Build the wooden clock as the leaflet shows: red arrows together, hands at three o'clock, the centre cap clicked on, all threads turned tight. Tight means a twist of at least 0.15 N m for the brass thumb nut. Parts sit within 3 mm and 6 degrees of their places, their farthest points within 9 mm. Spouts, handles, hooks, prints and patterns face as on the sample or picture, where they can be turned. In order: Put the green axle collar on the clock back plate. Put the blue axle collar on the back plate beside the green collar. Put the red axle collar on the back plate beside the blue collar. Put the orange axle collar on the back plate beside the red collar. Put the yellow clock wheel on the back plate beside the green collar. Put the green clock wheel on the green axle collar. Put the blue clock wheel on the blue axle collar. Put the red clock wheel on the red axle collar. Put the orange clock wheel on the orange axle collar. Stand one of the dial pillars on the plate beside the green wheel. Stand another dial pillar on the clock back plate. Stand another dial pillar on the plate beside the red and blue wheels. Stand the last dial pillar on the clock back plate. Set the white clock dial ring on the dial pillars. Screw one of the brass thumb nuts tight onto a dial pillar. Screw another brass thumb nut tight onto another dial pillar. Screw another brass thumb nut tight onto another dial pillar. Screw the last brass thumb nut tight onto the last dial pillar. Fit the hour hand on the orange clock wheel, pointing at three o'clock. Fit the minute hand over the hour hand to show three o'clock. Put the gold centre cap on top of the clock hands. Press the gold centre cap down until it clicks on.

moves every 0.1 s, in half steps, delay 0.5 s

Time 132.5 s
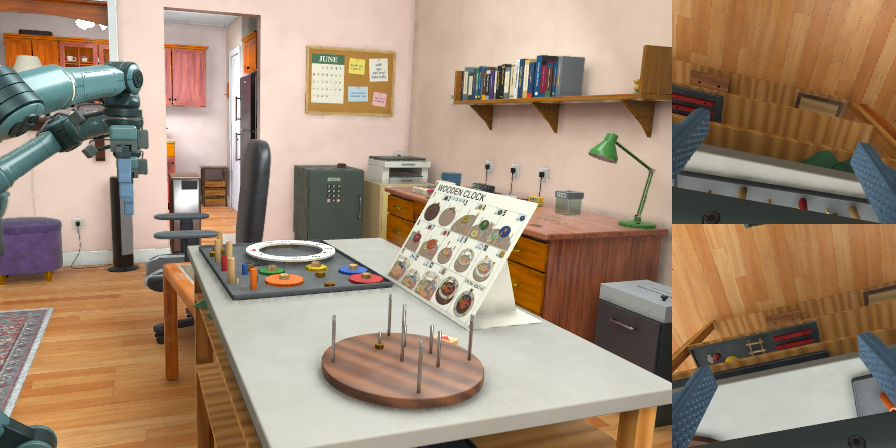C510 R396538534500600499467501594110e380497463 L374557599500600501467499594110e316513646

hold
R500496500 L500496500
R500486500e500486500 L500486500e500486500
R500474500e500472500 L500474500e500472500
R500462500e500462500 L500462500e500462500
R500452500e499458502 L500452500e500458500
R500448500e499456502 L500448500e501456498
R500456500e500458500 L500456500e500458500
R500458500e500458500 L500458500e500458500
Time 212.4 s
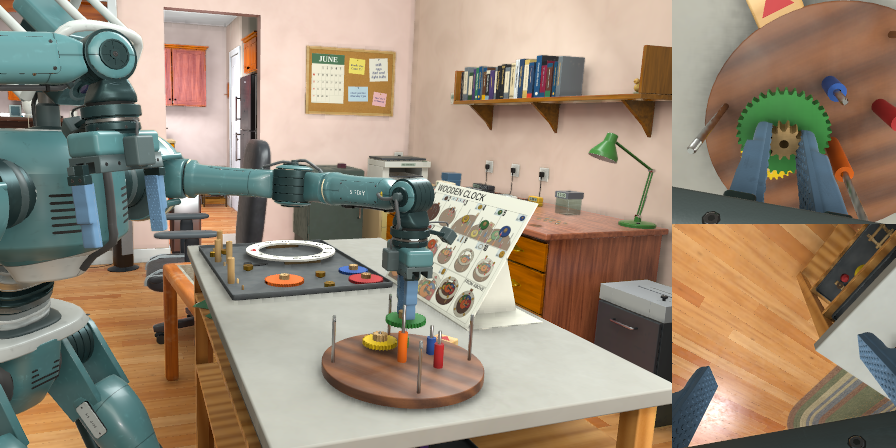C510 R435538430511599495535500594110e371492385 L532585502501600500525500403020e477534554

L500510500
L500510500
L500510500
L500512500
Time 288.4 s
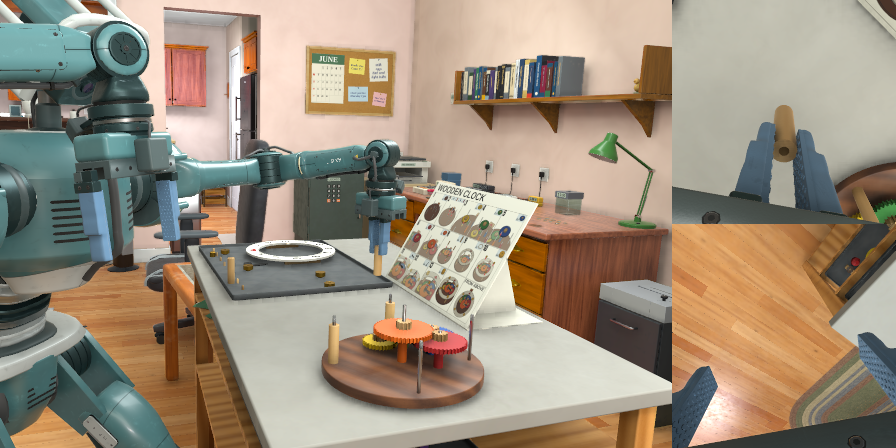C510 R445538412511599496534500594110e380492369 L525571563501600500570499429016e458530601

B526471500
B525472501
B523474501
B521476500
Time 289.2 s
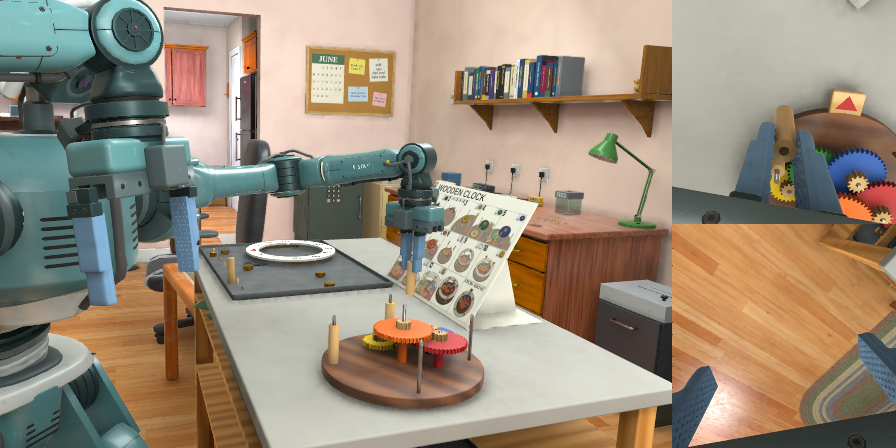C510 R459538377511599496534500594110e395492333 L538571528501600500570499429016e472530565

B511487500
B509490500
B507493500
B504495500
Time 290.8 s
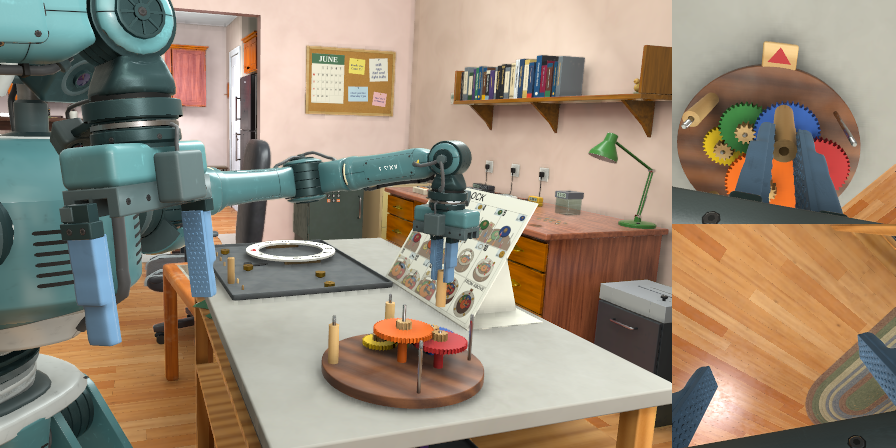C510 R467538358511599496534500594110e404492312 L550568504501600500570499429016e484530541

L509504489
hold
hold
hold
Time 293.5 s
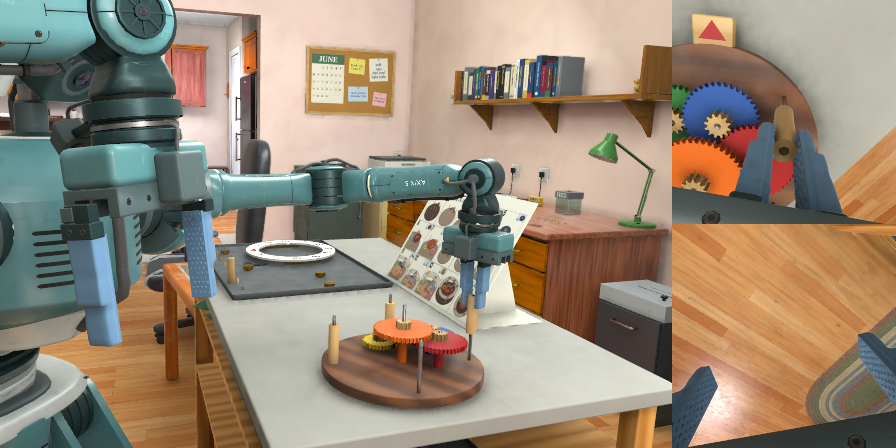C510 R467538358511599496534500594110e404492312 L559577489501600500569499428016e495532527

L500512500500500500509
hold
hold
hold
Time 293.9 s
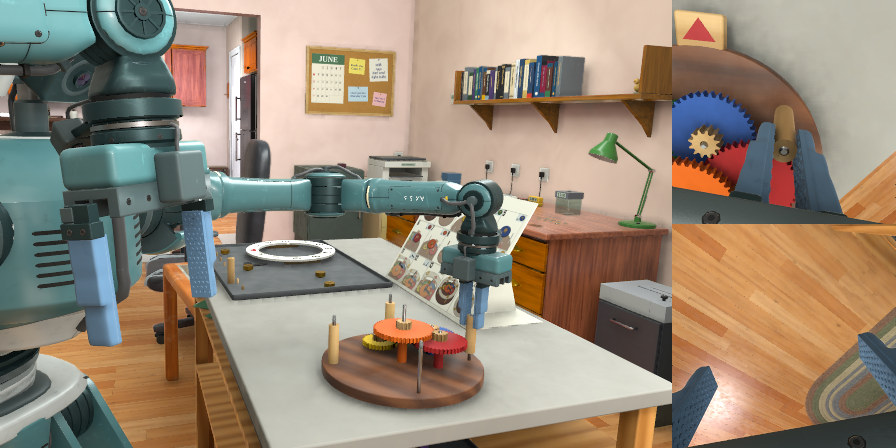C510 R467538358511599496534500594110e404492312 L559585489501600500569499428016e494535528

hold
L500466500
L497436503
L482426516
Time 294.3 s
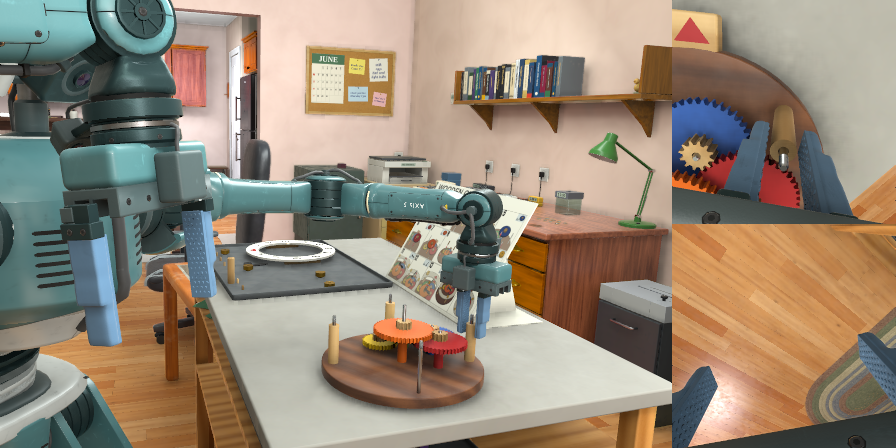C510 R467538358511599496534500594110e404492312 L560588489501600500569499428025e494536528

L465438534500498500504
L446460554
L432482569499498502500
L424494575
L423496577500498500500
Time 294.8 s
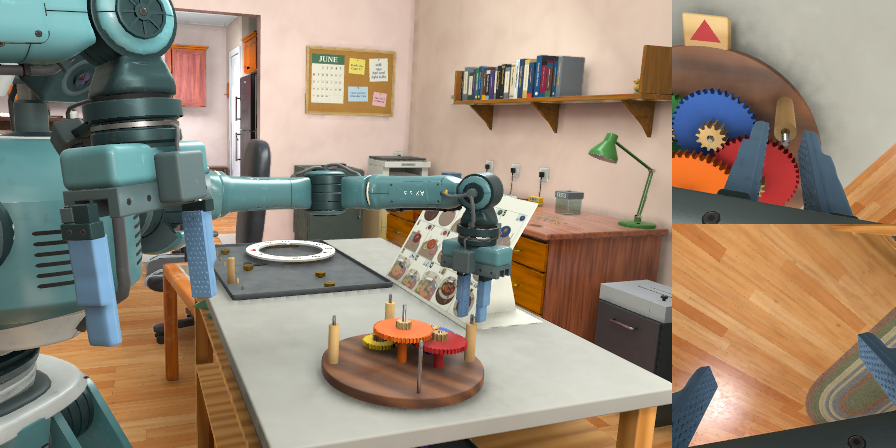C510 R467538358511599496534500594110e404492312 L559579490501600500569499428025e494534528

L425498573500496500500
L425500573
L425502573500498503500
L424502575
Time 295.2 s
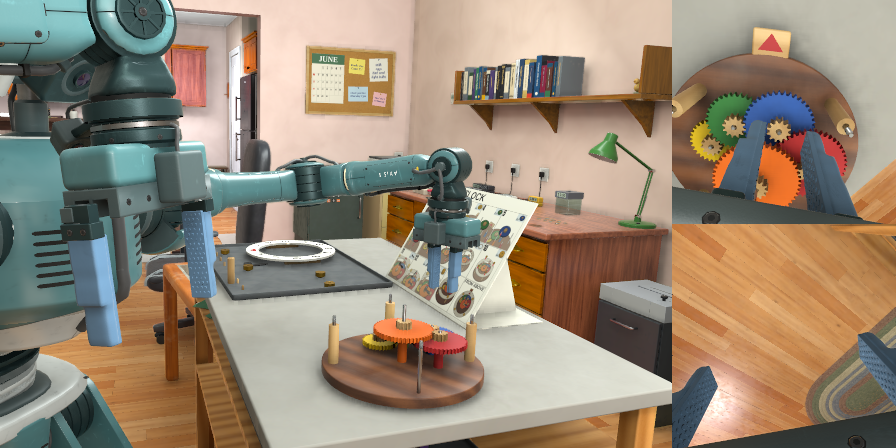C510 R467538358511599496534500594110e404492312 L546572503501600500570499429029e485531540

L425502573500498500500e408498534
L424502575e403500528
L424502575502498501500e404504520
L424504572500496503500e409502511
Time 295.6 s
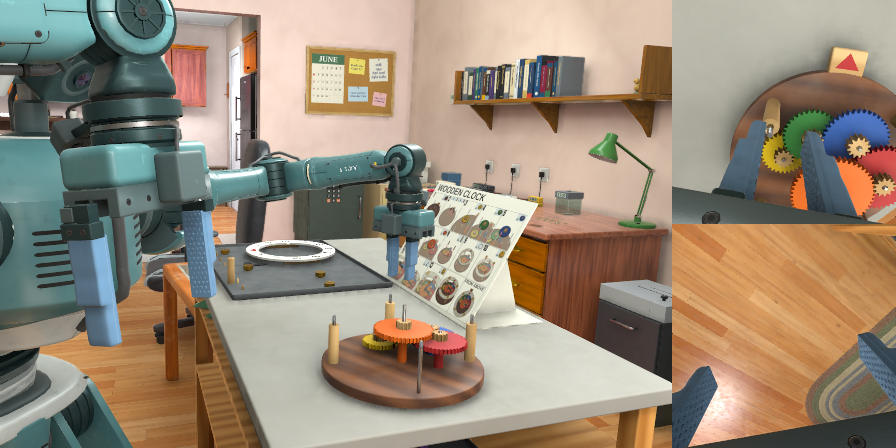C510 R467538358511599496534500594110e404492312 L529572519501600500572499431029e466531554

L423504574e408502506
L424504575500498500500e410504500
L424504575500498500500e413504494
L424504575502498501500e419502489
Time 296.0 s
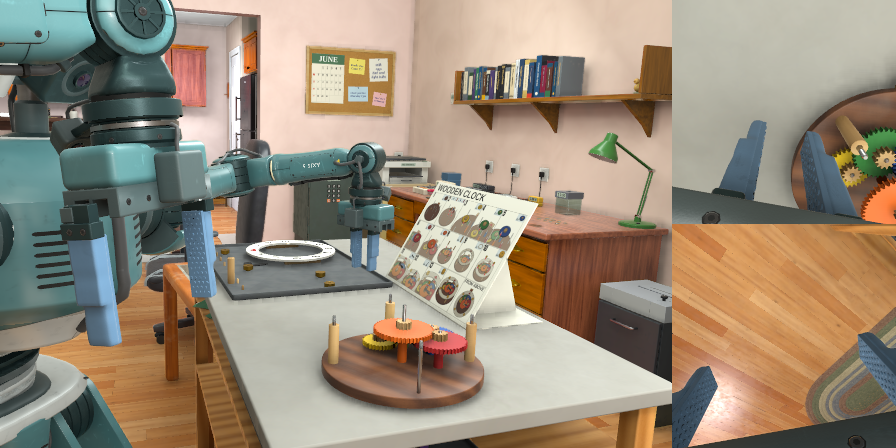C510 R467538358511599496534500594110e404492312 L513572536502600500573499432029e445530561

L424504575502498501500e424502485
L423504574500496500500e429502484
L423504574e435502479
L424506572e447504480
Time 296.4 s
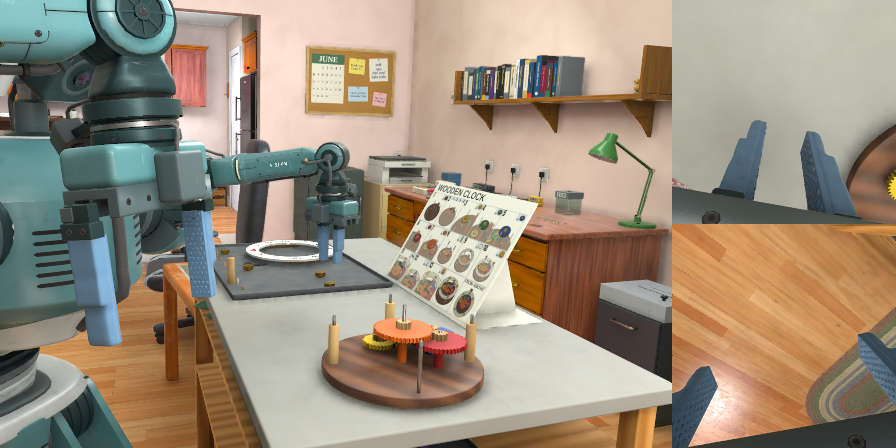C510 R467538358511599496534500594110e404492312 L496574552501600499574499433029e424531563

L424506572502498501500e454502481
L424506572502496501500e457500481
L423506574e467498484
L423506574500498500500e473500486
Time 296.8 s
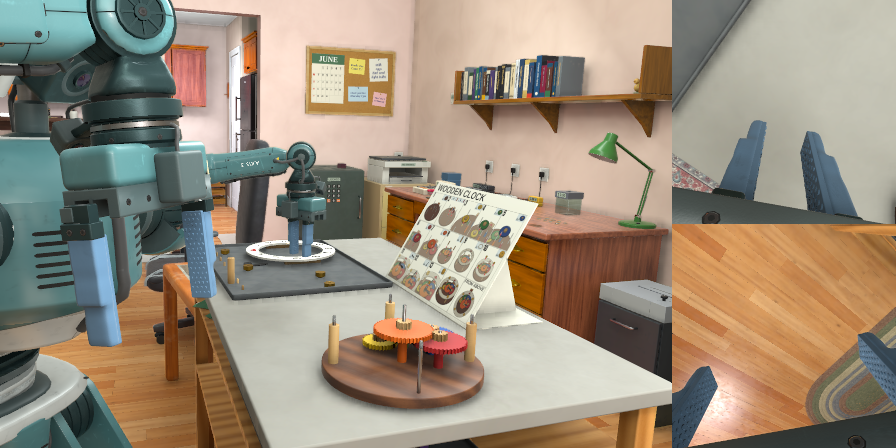C510 R467538358511599496534500594110e404492312 L479575569501600500576499435029e407532559

L423506574500498500500e480502489
L424506572500498500500e485498493
L428506570502498501500e492498494
L430504567502498501500
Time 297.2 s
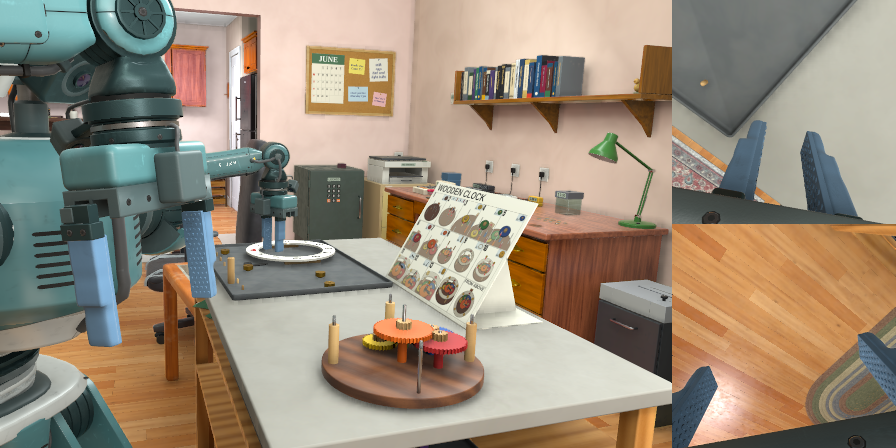C510 R467538358511599496534500594110e404492312 L462576585501600500577499436029e395532555

L447504553500498500500
L464504535
L483502517
hold
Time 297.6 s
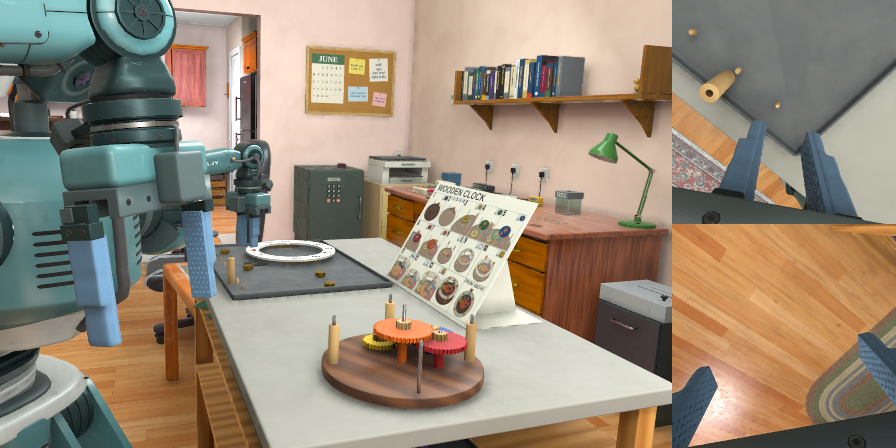C510 R467539358511599496534500594110e404492312 L446578602501600499578499437029e390532552

hold
hold
hold
L500522500
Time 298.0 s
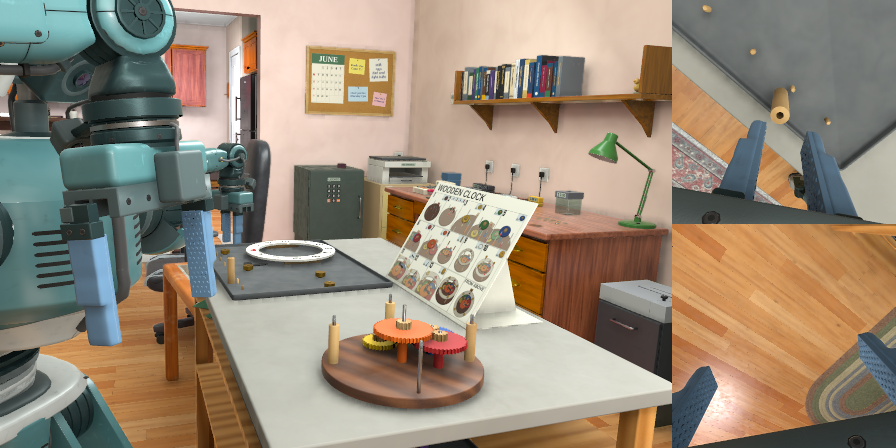C510 R467538358511599496534500594110e404492312 L435578612501600499578499438029e390532552

L498546499
L500554500
L500550500e498530496
L501538498
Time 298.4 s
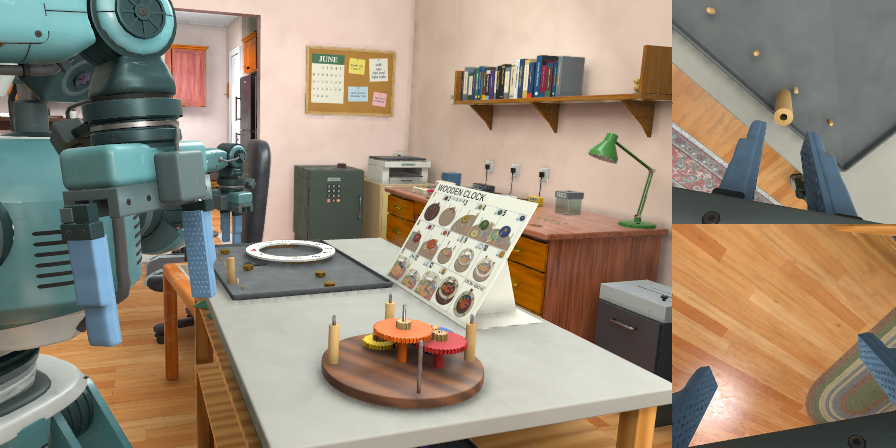C510 R467538358511599496534500594110e404492312 L435579612501600500578499438029e390531552

L500528500
L500514500
hold
hold
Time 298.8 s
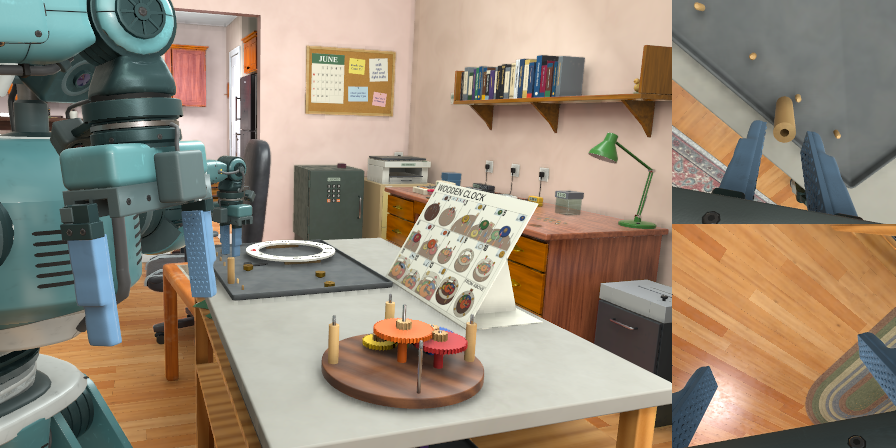C510 R467538358511599496534500594110e404492312 L435588612501600499578499438029e390535552

L500500500500498500471
hold
hold
hold
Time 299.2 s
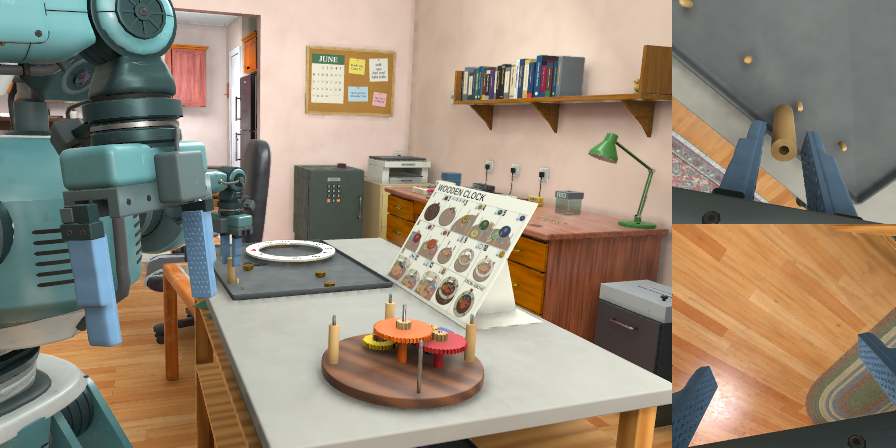C510 R467538358511599496534500594110e404492312 L435593612501600500578499438029e390538552

hold
hold
hold
hold
L501468498
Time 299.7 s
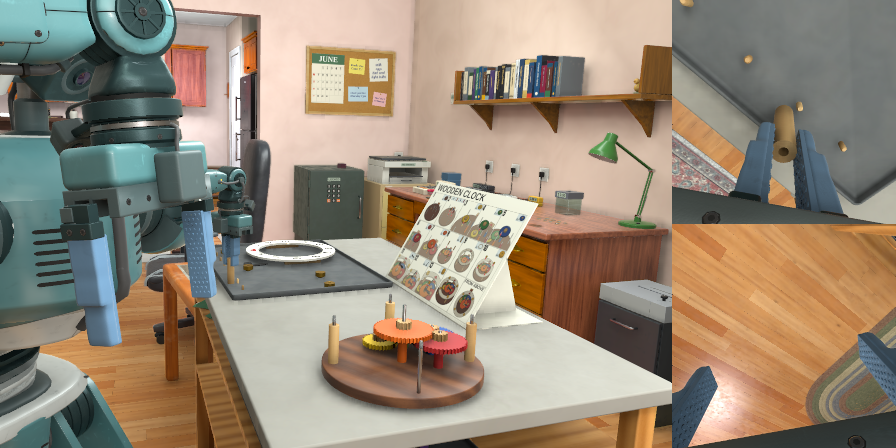C510 R467538358511599496534500594110e404492312 L435593612501600500579499439016e390538552

L509440492
L535442472
L563462451e506488505
L577476439500500500500e511502506
L580482436
L577488433
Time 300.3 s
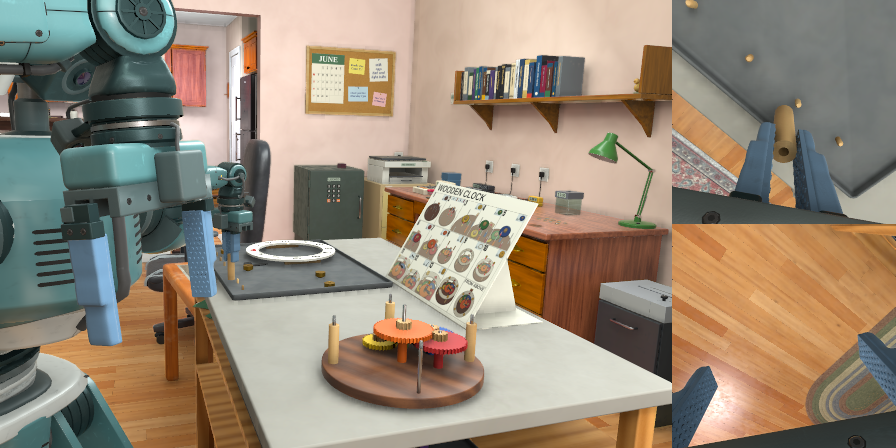C510 R467538358511599496534501594110e404492312 L436588612501600500579499439016e390537552

L574490431
L570488426e526504513
L566488422500498500500
L562488419
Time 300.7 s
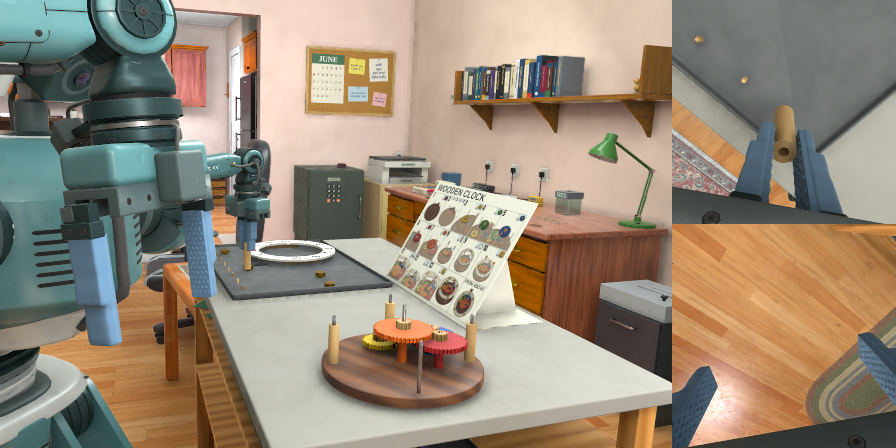C510 R467538358511599496534501594110e404492312 L449580601501600500579500439016e391534552

L559490417
L556490417
L556488414e538474513
L555488413e547476515
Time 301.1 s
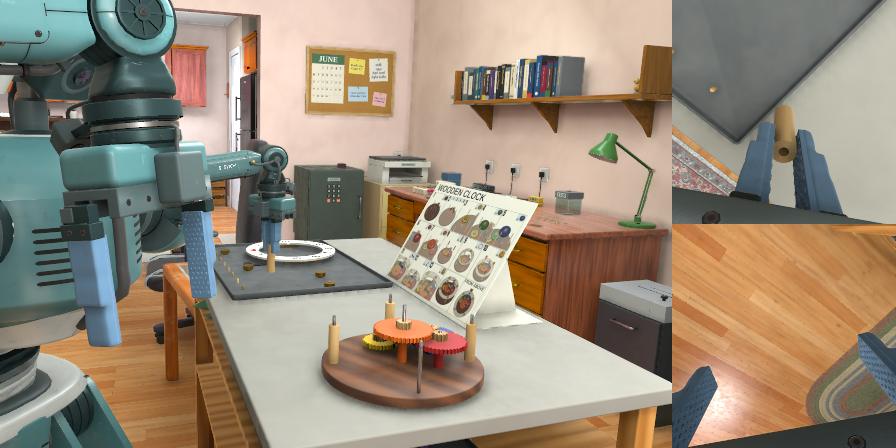C510 R467538358511599496534500594110e404492312 L465577584501600500579500439016e395533555

L553488412e554492515
L551488411498498499500
L551490411
L550490409
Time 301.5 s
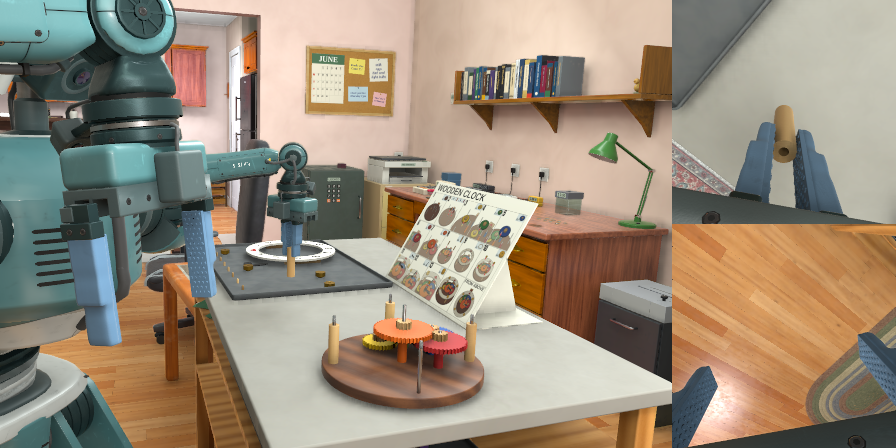C510 R467538358511599496534501594110e404492312 L478575566500600500580500439016e402532558

L550488409
L548488408
L546490408
L546490408498498499500
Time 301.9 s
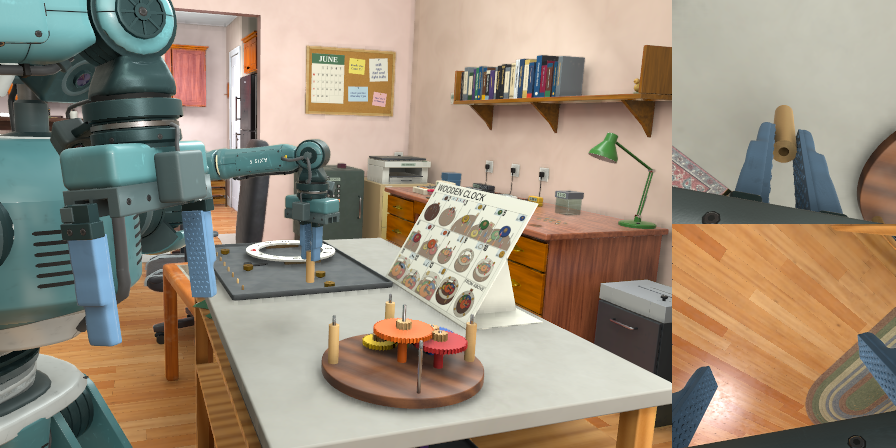C510 R467538358511599496534500594110e404492312 L489572546500600500580500440016e414528561

L547488407
L546490408
L546490408
L546490408
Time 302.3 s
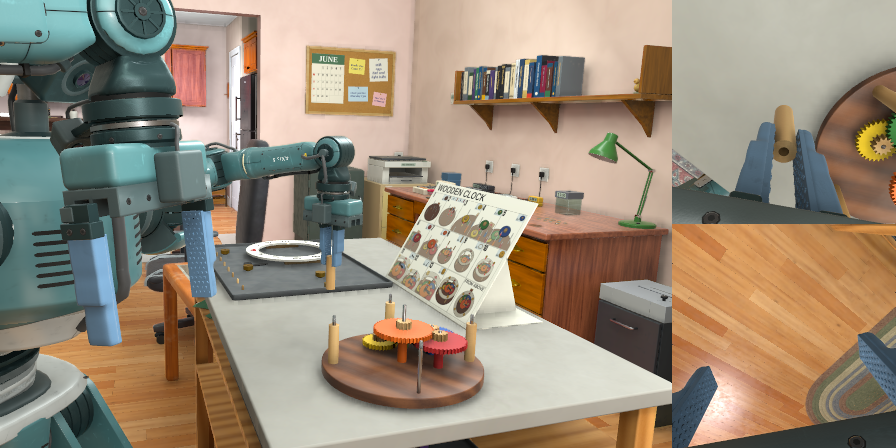C510 R467538358511599495534501594110e404492312 L499569526500600500580500440016e432527563

Re500500500 L547490407500498500500e597502447
L547490407
L546490408
L544494410
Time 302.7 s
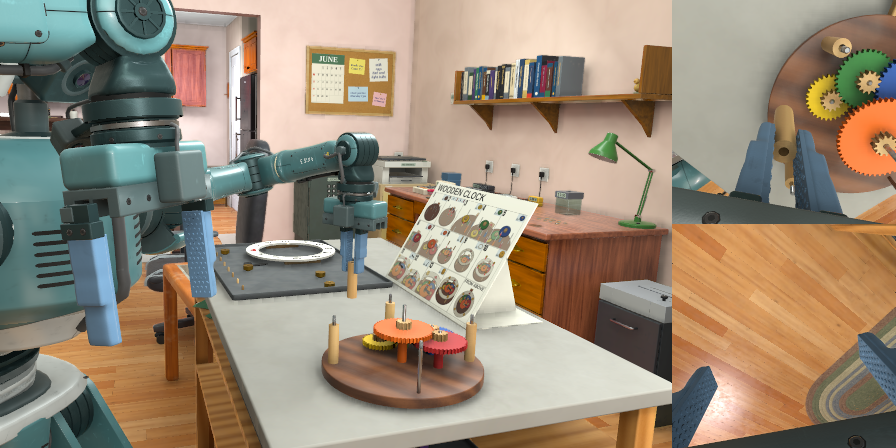C510 R467538358511599495534501594110e404492312 L509567505501600500581499441016e455529559

L546494408
L543496409
L539498416
L530504437
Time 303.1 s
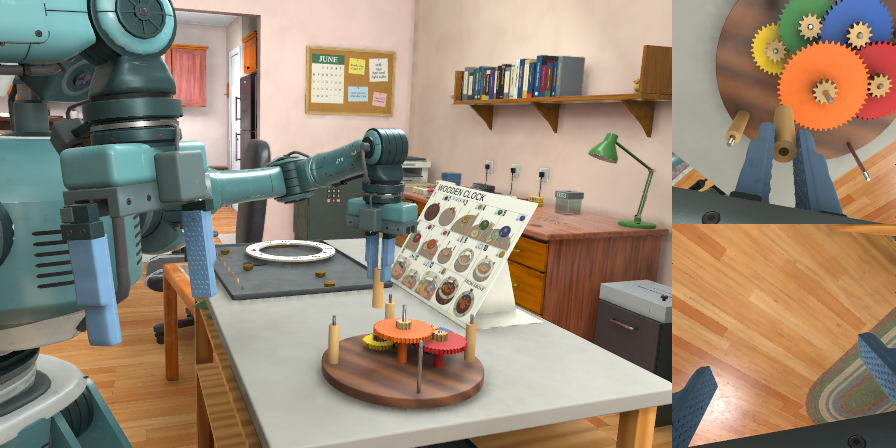C510 R467538358511599495534501594110e404492312 L519565485500600500581500442016e477530547

L521508458
L511508480
L503502497500498500500
L499500502
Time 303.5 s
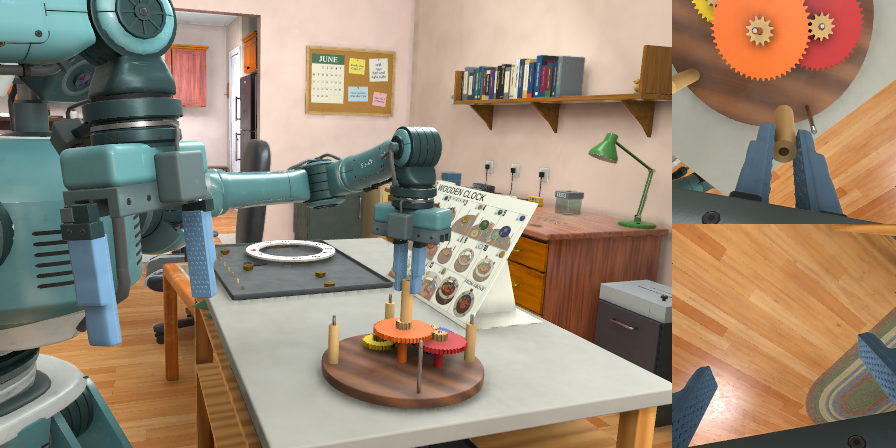C510 R467538358511599495534501594110e404492312 L529563465500600500581500442016e493530530

hold
hold
L502504501
L500510503497500500500
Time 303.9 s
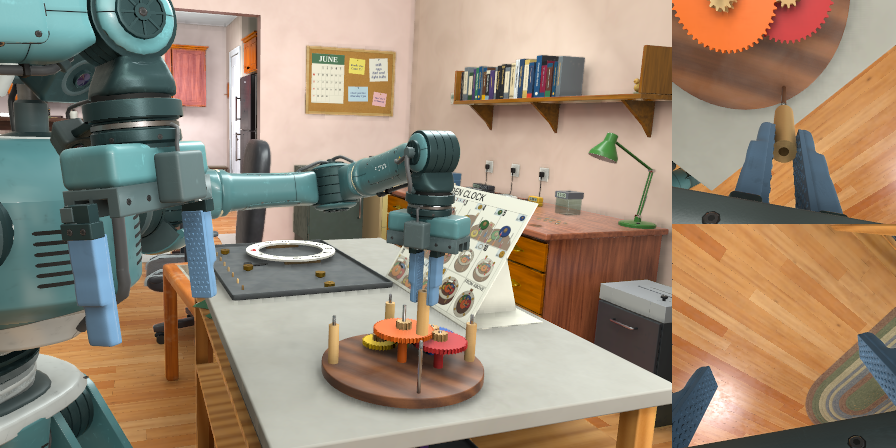C510 R467538358511599496534500594110e404492312 L533564457501600500581499442016e498530521

L499510502
L500506500
L500506500
L500510500
L500512500
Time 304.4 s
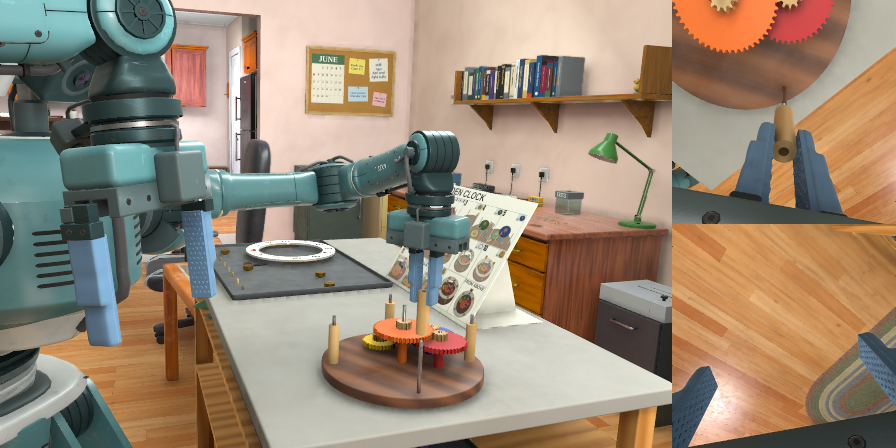C510 R467538358511599496534500594110e404492312 L533565457501600500582499442016e498530521

L500510500
L500506500
hold
hold
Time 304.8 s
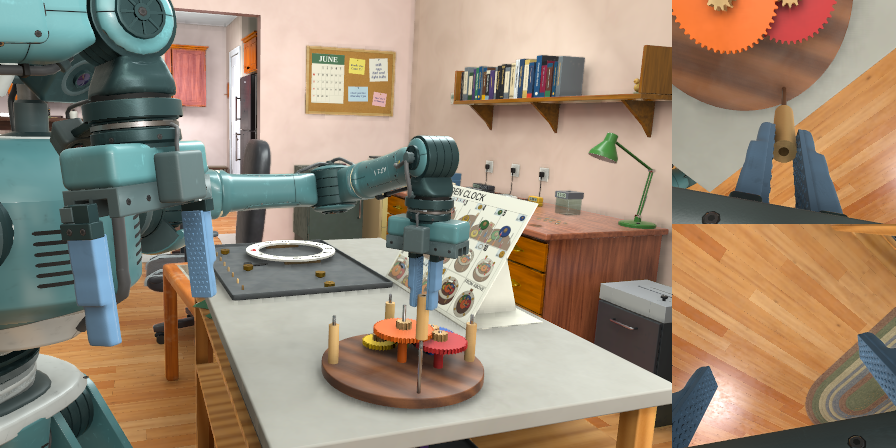C510 R467538358511599496534500594110e404492312 L533566457501600499582499442016e498531522

hold
L500516500
L500534500
L500542500
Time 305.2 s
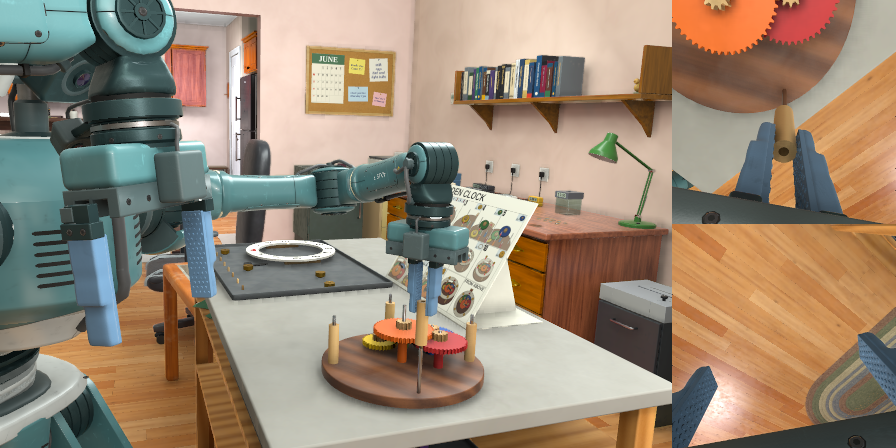C510 R467538358511599496534500594110e404492312 L532569457500600499582499442016e498532522

L500540500
L500540500
L500540500
L499540502
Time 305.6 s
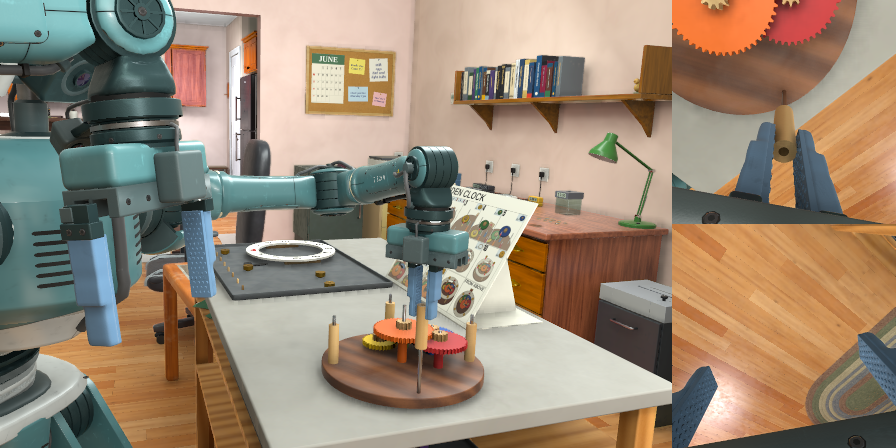C510 R467538358511599496534500594110e404492312 L533571457501600499582499442016e498533522

L500536500
L500526500
L500518500500500503510
L500510500500500500509
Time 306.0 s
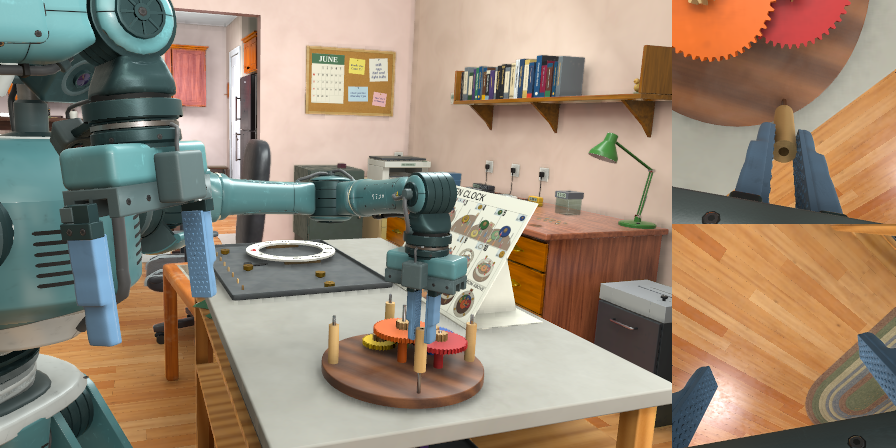C510 R467538358511599496534500594110e404492312 L533580457500600499582499442016e497536523

L500504500500500500500
hold
hold
hold
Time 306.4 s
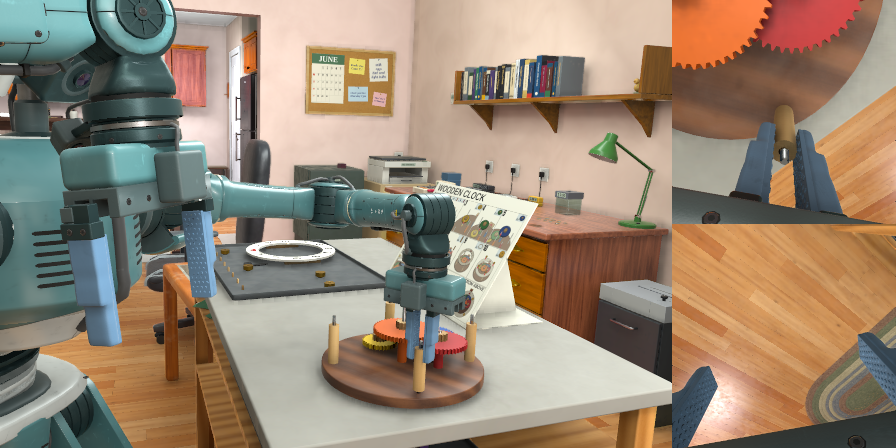C510 R467538358511599496534500594110e404492312 L532587457500600499582499442016e497539524

hold
hold
L500466500e502478501
L500430500
L500408503
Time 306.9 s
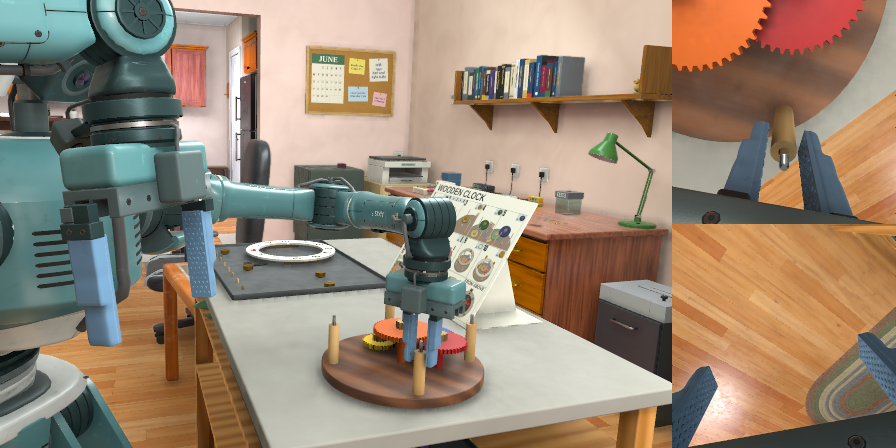C510 R467538358511599496534500594110e404492312 L533588457500600499582499442025e497540524

L499406514500496500529
L492424548500488500500
L484452580500478500500
L481476597500472500500
L480494605502470501500
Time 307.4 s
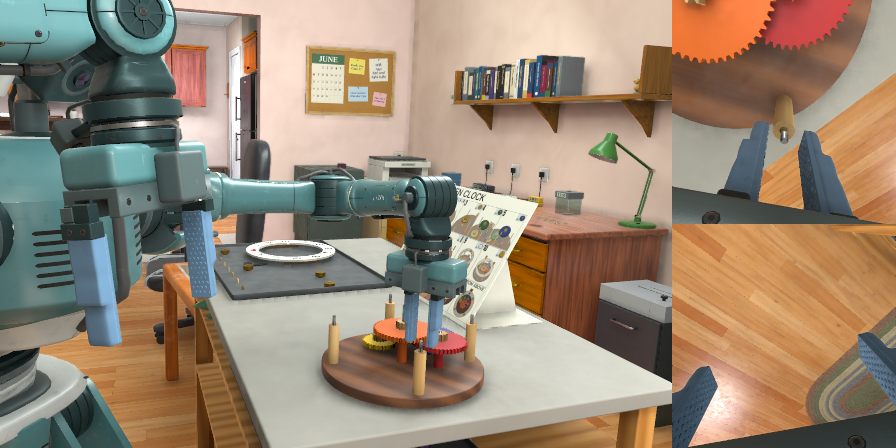C510 R467538358511599496534500594110e404492312 L532578457500600499582499442025e497536524

L480504605500470503500
L479510606502470501500
L479514606502472501500
L478516603500470500500
